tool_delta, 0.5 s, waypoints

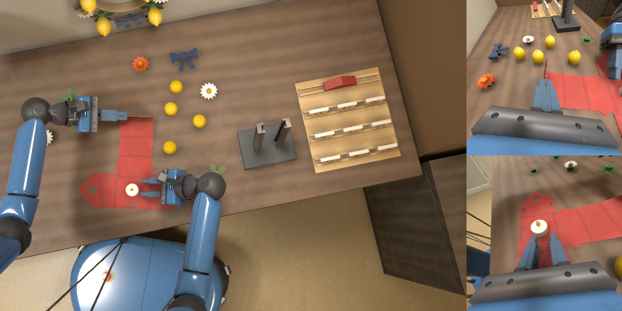R -247 1390 126, -83 56 4, 4 -1 100, 26. L -316 1346 322, 85 53 8, -3 20 -98, 2. Base. Camera 1410, -1 99 15, 100 1 0

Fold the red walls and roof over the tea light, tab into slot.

R494498504500498501500 L562532461522500534499 B500500500
